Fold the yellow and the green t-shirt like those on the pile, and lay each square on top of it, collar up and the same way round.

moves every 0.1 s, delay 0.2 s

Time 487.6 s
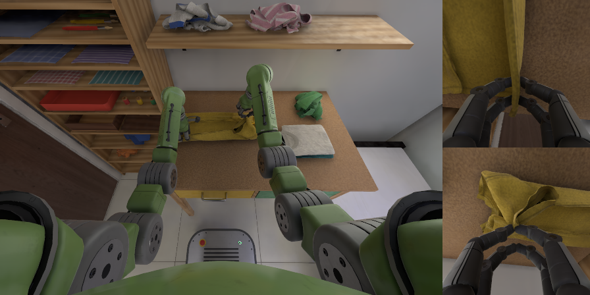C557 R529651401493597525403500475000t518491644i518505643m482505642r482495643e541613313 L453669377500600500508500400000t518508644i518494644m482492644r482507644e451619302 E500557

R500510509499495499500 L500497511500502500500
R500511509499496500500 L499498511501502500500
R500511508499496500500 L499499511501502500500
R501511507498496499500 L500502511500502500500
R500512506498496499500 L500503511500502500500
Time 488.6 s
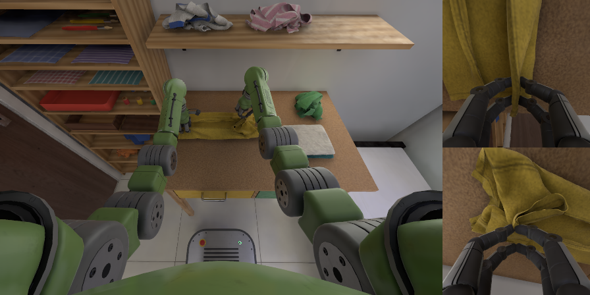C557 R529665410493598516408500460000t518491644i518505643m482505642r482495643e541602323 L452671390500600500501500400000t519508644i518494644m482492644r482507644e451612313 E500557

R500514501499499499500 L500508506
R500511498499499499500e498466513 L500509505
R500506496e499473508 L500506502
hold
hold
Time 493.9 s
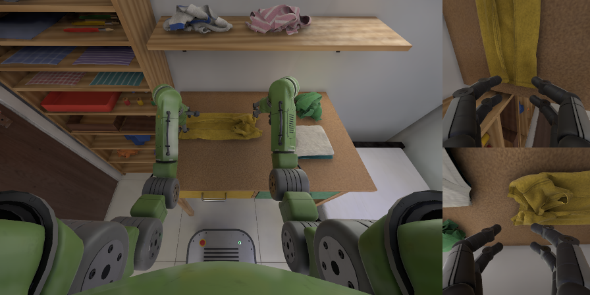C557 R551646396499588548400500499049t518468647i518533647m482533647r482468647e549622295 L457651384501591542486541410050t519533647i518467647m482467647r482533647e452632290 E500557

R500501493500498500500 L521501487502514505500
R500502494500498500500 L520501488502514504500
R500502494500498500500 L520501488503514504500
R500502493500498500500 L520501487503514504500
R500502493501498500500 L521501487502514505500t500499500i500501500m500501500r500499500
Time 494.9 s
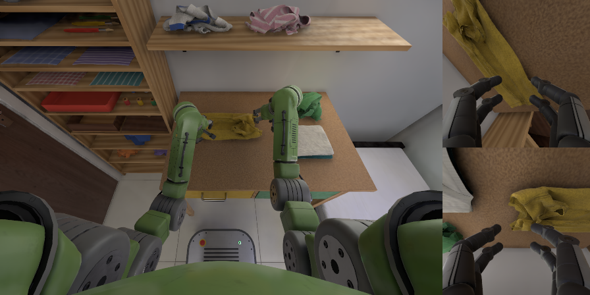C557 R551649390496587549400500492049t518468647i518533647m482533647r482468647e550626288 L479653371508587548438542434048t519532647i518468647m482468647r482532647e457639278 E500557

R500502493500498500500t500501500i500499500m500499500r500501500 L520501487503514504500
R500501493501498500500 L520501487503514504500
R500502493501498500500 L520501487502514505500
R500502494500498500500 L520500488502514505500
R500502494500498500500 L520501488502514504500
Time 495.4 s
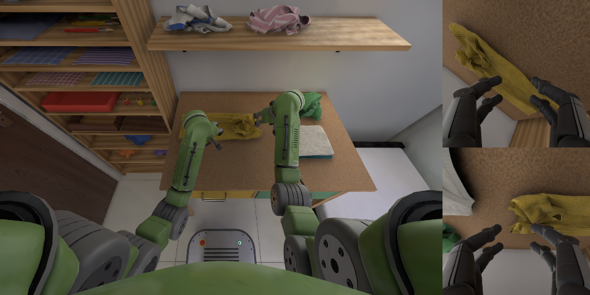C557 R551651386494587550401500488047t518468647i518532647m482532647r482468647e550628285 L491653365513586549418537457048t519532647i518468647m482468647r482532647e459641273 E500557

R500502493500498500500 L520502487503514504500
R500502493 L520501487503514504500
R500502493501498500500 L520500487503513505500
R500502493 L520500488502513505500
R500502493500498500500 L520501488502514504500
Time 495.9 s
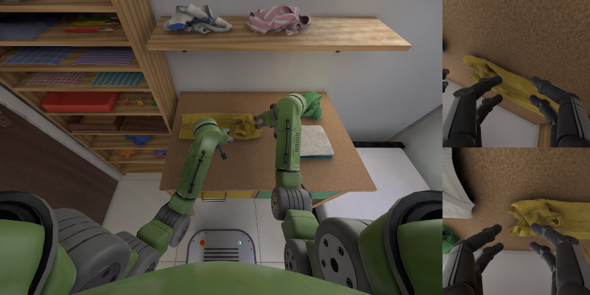C557 R551652384492586550401500485047t518468647i518532647m482532647r482468647e551629282 L501654359518585550408532478048t519532647i518468647m482468647r482532647e460642270 E500557

R500502493500498501500 L520501488503514504500
R500502493500498501500 L520501487503514504500
R500501494501498500500 L520501487502514505500t500499500i500501500m500501500r500499500
R500501493 L520501487502514505500
R500503493500498500500 L520501487503514504500
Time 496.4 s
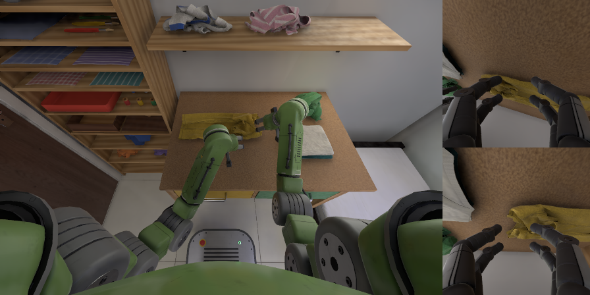C557 R552653381490586550402500481047t518468647i518532647m482532647r482468647e551631279 L512655353523585548403524503048t519532647i518468647m482468647r482532647e462643267 E500557

R500502493500498500500 L520501488503514504500
R499502493500498500500 L520501488502514504500
R500502493500498500500 L520500488502514505500
R500502494500498500500t500502500i500499500m500499500r500501500 L520500487503514505500
R500501494501498500500t500501500 L520501487503514504500
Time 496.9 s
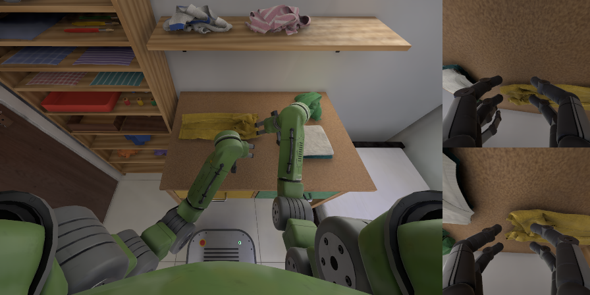C557 R552655377488586550402500478047t518468647i518532647m482532647r482468647e551632276 L523656347527585546405515529047t519531647i518469647m482469647r482531647e464643267 E500557

R500502493501498500500 L519501488502514504500
R500502493 L519501488502514504500
R499502493500498500500 L520501487503514505500
R499502493500498500500 L520501487503513505500
R500502494500498500500 L519500488502513504500
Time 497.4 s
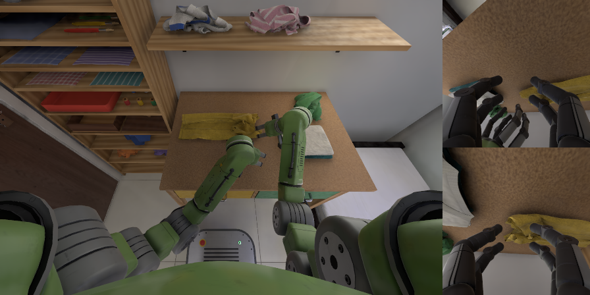C557 R552656374487585550403500475046t518469647i518531647m482531647r482469647e551633273 L534657340531585543415505553047t519531647i518469647m482469647r482531647e467642266 E500557

R500500496 L512500492501509502500
hold
hold
hold
hold
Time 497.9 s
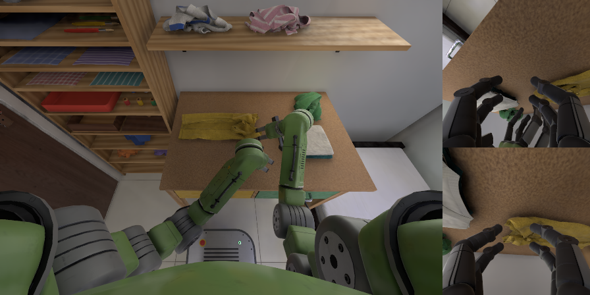C557 R552657373486585550404500473046t518469647i518531647m482531647r482469647e551634271 L539657337533585540422500563047t519531647i518469647m482469647r482531647e469642267 E500557

hold
R499499499 L498499500
hold
hold
L499499499
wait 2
B505495505
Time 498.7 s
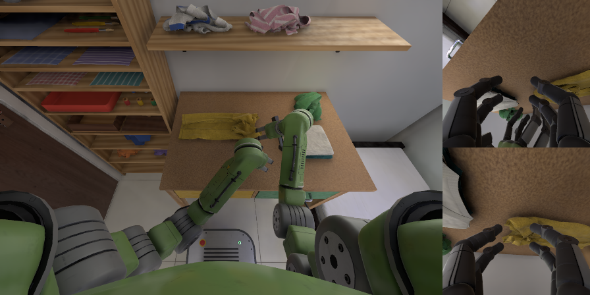C557 R552657373486585550404500473046t518469647i518531647m482531647r482469647e551634271 L539657337533585540422500563047t519531647i518469647m482469647r482531647e469642267 E500557

B513486513
B522475522
R503503503 B530466530
B537459537
B542456541
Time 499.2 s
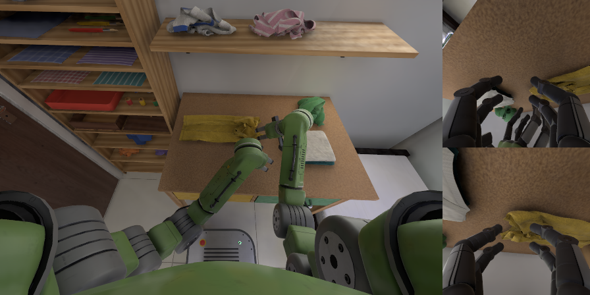C557 R553656374486585550404500473046t518469647i518531647m482531647r482469647e553634273 L540656338533585541422501563047t519531647i518469647m482469647r482531647e471642268 E500557

B544454543
B543455542
B539457540
B534463534
B527471527
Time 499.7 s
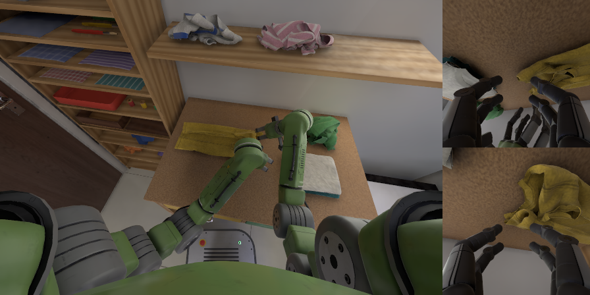C557 R551657373486585550404499473046t518469647i518531647m482531647r482469647e550634271 L538657337533585540422500563047t519531647i518469647m482469647r482531647e468642266 E500557

B519479519
B509489510
hold
hold
hold
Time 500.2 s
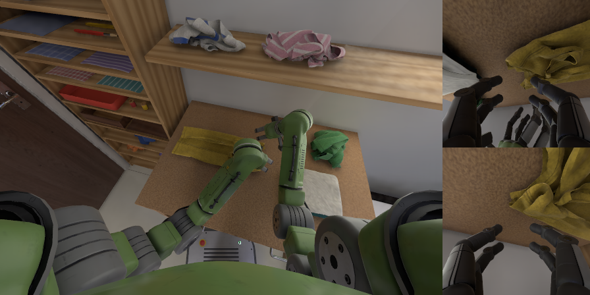C557 R551657372485586550404499473046t518469647i518531647m482531647r482469647e550634270 L538657337533585540422500563047t519531647i518469647m482469647r482531647e467642265 E500557

hold
hold
hold
hold
hold
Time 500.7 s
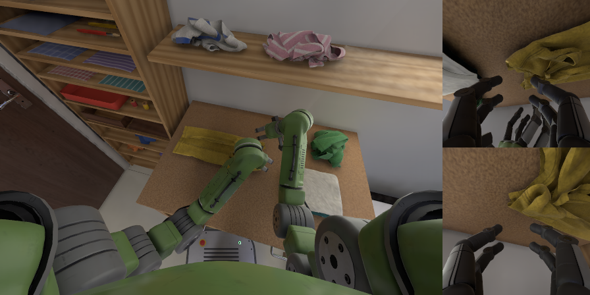C557 R552657373486585550404499473046t518469647i518531647m482531647r482469647e551634271 L539657337533585540422500563047t519531647i518469647m482469647r482531647e469642267 E500557

R498504501 L503505501
R498511504 L507511505
R499515505 L509514506
R499514505 L508515505
R498514503 L507514504
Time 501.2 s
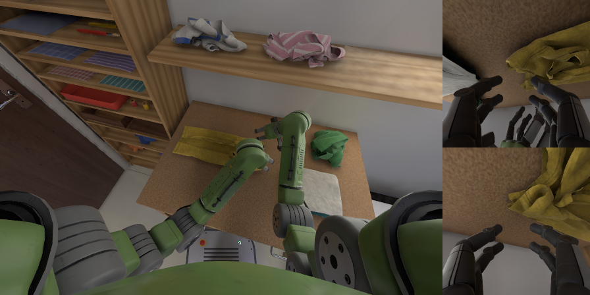C557 R552661375486585550404500473046t518469647i518531647m482531647r482469647e551635272 L541661340533585540422500563047t519531647i518469647m482469647r482531647e470642268 E500557

R498514502 L505514503
R498514501 L503515501
R499514501501500499500 L502515501501499500500
R499516500 L501515500
R499516499 L500515500
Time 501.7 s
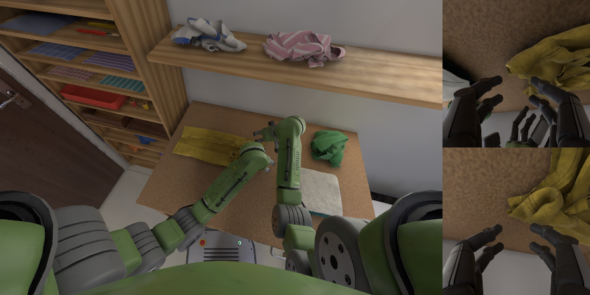C557 R551669376486585550404500473046t518469647i518531647m482531647r482469647e551637271 L544669341533585541422500562047t519531647i518469647m482469647r482531647e470643268 E500557

R499516499 L499517499
R499515499 L499516499
R499509499 L499509499
L499502499
R500501499
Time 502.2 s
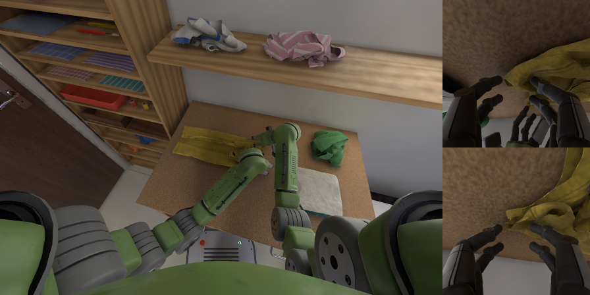C557 R551676376486585550404500473046t518469647i518531647m482531647r482469647e550638270 L545677342532585541422500562047t519531647i518469647m482469647r482531647e469644266 E500557

R500501499t500502500i500497500m500497500r500503500 Lt500497500i500503500m500503500r500497500
Rt500504499i500495499m500495499r500505499 Lt500496499i500506499m500506499r500494499
R499500499t500502500i500498500m500498500r500502500 L499500500t500498500i500502500m500502500r500498500
Ri500498500 Lt500496499i500505499m500505499r500495499
Rt500502500i500498500m500498500r500502500 Lt500492499i500509498m500509498r500491498
Ri500497500 L499499499t500487496i500517495m500516495r500483495
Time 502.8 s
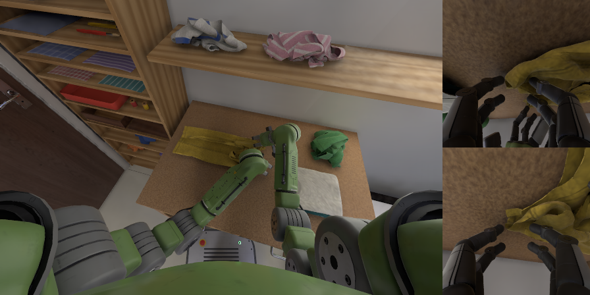C557 R551676377486585550404500473042t518472647i518530646m482528646r482472646e551638270 L544677342532585541422500562040t518528647i518472646m482472646r482528647e469644266 E500557

R499500499t500508498i500489498m500490498r500510498 Lt500484495i500521493m500521493r500479493
Rt500503500i500496500m500497500r500503500 L499499500t500486496i500518494m500518494r500482494
R499500498i500496501 Lt500494500i500507499m500507499r500493499
Rt500505499i500492499m500493499r500507499 L499500500t500499502i500499503m500499503r500501503
R499500499t500514496i500481494m500481494r500519494 Lt500501502i500497503m500497503r500503503
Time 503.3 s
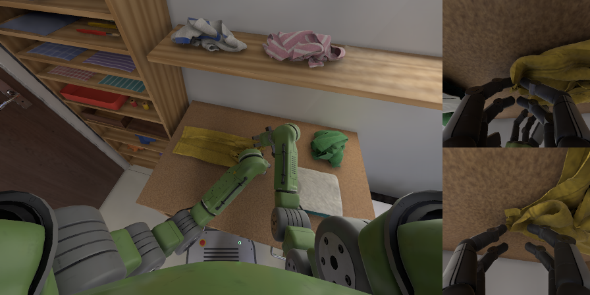C557 R551677376486585550404500473032t518477646i518526646m482522646r482478646e550638270 L544677342532585541422500562002t518511642i518494640m482493640r482506640e469644266 E500557

Rt500514495i500479493m500480493r500520493 Lr500503502
Rt500507498i500489497m500490497r500510497 Lt500501501i500498502m500497502r500503502
Rt500501501i500500501m500500501r500500501 L499499499t500501501i500497502m500497502r500503502
Rt500499502i500502502m500502502r500498502 Lt500502501i500497501m500497501r500503501
R499499499t500496502i500506503m500506503r500494503 L498499500t500504501i500495501m500495501r500505501
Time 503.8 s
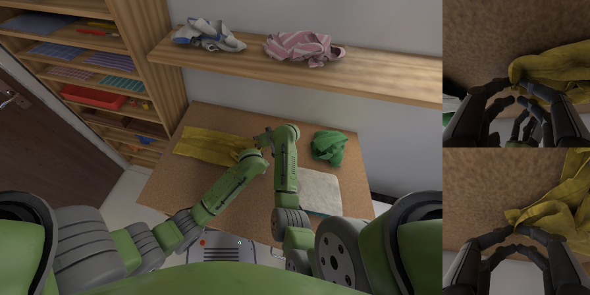C557 R550677376486585550404500473004t518489643i518509642m482507642r482493642e550638269 L544677342532585541422500562007t518512645i518489645m482489645r482511645e468644266 E500557

Rt500492502i500509503m500511503r500489503 Lt500507501i500492501m500492501r500508501
Rt500491502i500509503m500512503r500488503 Lt500507501i500492501m500492501r500508501
R499499499i500507502m500508502 Lt500506501
Ri500505501 Lt500505501m500497501
Rt500502500i500498500m500497500r500503500 Lt500499500i500503500m500502500r500497500
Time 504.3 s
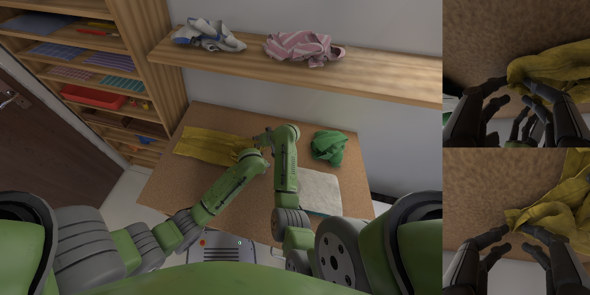C557 R550677376486585550404500473022t518480646i518518646m482519646r482481646e550638269 L544677342532585541422500562023t518519646i518480646m482480646r482520646e468644266 E500557

R498499499t500508498i500490497m500490497r500511497 Lt500493498i500510497m500510497r500490497
Rt500501500i500499500m500499500r500501500 Lt500499500i500501500m500501500r500499500
Rt500505498i500493498m500493498r500506498 Lt500495499i500508498m500508498r500493498
Rt500509497i500488496m500488496r500511496 Lt500500502i500499502m500499502r500501502
Rt500514495i500481492m500481492r500519492 L499499500t500498500i500503500m500503500r500497500
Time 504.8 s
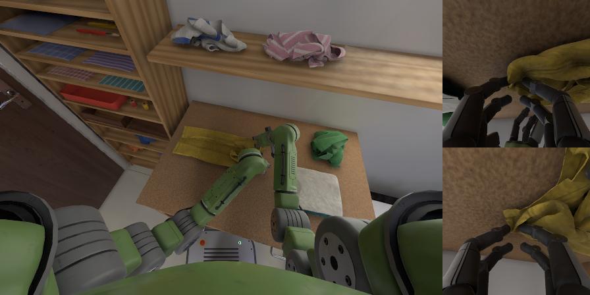C557 R550677376486585550404500473014t518484646i518514645m482515645r482485645e550638269 L544677342532585541422500562016t518517646i518485645m482485645r482515645e468644266 E500557

R499500499i500486494r500514494 L498499500t500491497i500512496m500512496r500488496
Rt500506498i500491497m500493498r500507498 Lt500487494i500518492m500518492r500482492
R499499499 Lt500489496
Rt500508498i500489496m500492497r500508497 Li500510495m500509496r500491496
R498499499 Lt500494498i500509497m500507498r500492498
